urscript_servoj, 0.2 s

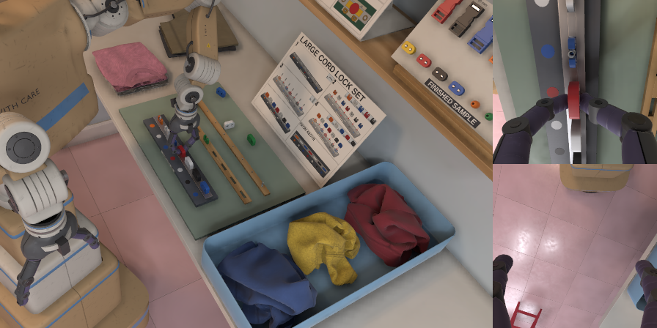R joints 121 11 -102 91 -83 29 79, 388 -131 350, 0 0 -100, 0 100 0, 126, tips 0 -74 146, 0 74 147. L joints 43 85 -89 125 -50 -26 10, 161 425 52, -1 -4 -100, 34 94 -4, 4, tips 0 10 145, 0 -11 146. Torso joints 559. Base. Camera 812 -316 1153, -33 57 -75, 77 63 14
servoj([2.1066, 0.1983, -1.7848, 1.5956, -1.4570, 0.5111, 1.3711]) # right
rq_move(0) # right
set_thumb([0.000, -0.074, 0.146]) # right
set_index([0.000, 0.074, 0.147]) # right
servoj([0.7464, 1.4850, -1.5474, 2.1843, -0.8773, -0.4506, 0.1735]) # left
rq_move(246) # left
set_thumb([0.000, 0.010, 0.145]) # left
set_index([0.000, -0.011, 0.146]) # left
set_torso([0.559])
set_base([0.000, 0.000, 0.0000])

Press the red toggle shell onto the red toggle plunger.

servoj([2.1072, 0.1935, -1.7861, 1.5894, -1.4577, 0.5132, 1.3688]) # right
servoj([0.7345, 1.4746, -1.5557, 2.1623, -0.8531, -0.4519, 0.1550]) # left
rq_move(255) # left
set_thumb([0.000, -0.010, 0.135]) # left
set_index([0.000, 0.019, 0.129]) # left
set_base([0.000, 0.000, -0.0002])
